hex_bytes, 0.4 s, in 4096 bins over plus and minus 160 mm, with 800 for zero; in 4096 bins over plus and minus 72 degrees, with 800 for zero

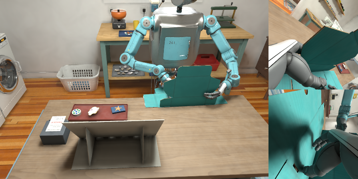R 283 797 1059, 4 71 -70, 100 -6 -1, 60, tips 11 13 124, 19 91 125, 4 86 125. L 460 702 1007, -98 10 17, 14 -23 96, 64, tips 15 -7 125, 21 -86 126, 4 -85 125. Base. Camera 1592, 0 57 82, 100 0 0

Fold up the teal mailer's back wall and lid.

8008008008008008006CC7FB78F8008018277FC80180E7FF84057C7397998576E455A800800800800800800800800800800800800
